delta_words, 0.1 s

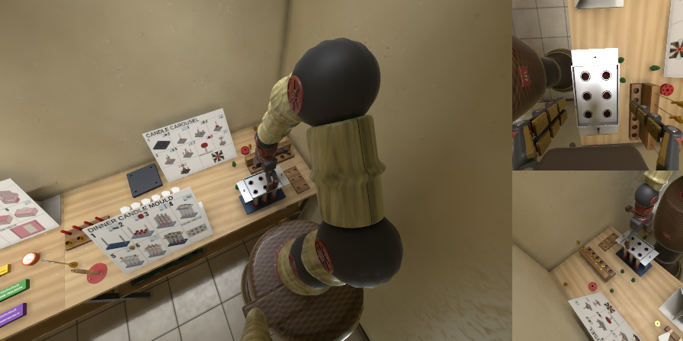R 38 812 438, 0 100 1, -43 -1 91, 122. Base. Camera 1853, 0 87 50, 100 0 0

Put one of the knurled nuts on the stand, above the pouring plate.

R left 17 up 48 away 11 tipaway 0 close 40
